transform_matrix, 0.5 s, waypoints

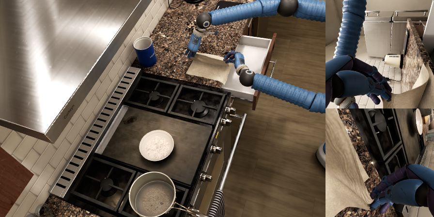R 960 -733 1013, 16 -45 -88, 69 69 -23, 0, tips 10 39 143, 23 43 142, 6 50 145, -11 41 137. L 805 -561 1012, 30 -78 -55, 60 60 -53, 0, tips 13 -38 144, 23 -46 141, 6 -51 144, -10 -42 137. Camera 1418 565 2310, -9 -61 -79, -92 36 -17
right matrix: -0.710 0.686 0.157 0.960 0.566 0.690 -0.451 -0.733 -0.418 -0.231 -0.879 1.013; gripper: 0.000; thumb: 0.010 0.039 0.143; index: 0.023 0.043 0.142; middle: 0.006 0.050 0.145; ring: -0.011 0.041 0.137
left matrix: -0.741 0.601 0.300 0.805 0.170 0.600 -0.781 -0.561 -0.650 -0.528 -0.547 1.012; gripper: 0.000; thumb: 0.013 -0.038 0.144; index: 0.023 -0.046 0.141; middle: 0.006 -0.051 0.144; ring: -0.010 -0.042 0.137

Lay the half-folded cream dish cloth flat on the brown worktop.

right matrix: -0.719 0.681 0.137 0.984 0.552 0.680 -0.483 -0.711 -0.422 -0.272 -0.865 0.975; thumb: 0.017 0.062 0.139; index: 0.019 0.032 0.136; middle: 0.005 0.038 0.138
left matrix: -0.732 0.613 0.297 0.830 0.201 0.611 -0.765 -0.537 -0.651 -0.500 -0.571 0.977; thumb: 0.016 -0.062 0.139; index: 0.020 -0.035 0.137; middle: 0.005 -0.041 0.139; ring: -0.010 -0.043 0.137
